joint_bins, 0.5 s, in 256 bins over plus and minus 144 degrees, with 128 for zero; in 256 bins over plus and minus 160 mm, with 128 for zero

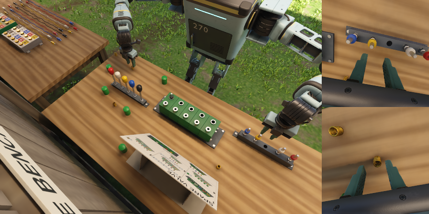R joints 96 75 -101 116 78 -72 44, 380 -387 53, -1 0 -100, 1 100 0, 40. L joints 105 77 -90 96 89 -87 17, 443 498 164, 0 -1 -100, 2 100 -1, 32. Torso joints 473. Base. Camera 953 307 904, -41 -33 -85, -58 81 -3

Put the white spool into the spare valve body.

128 128 128 128 128 128 128 94 125 130 129 116 129 130 114 74 128 128 128 128
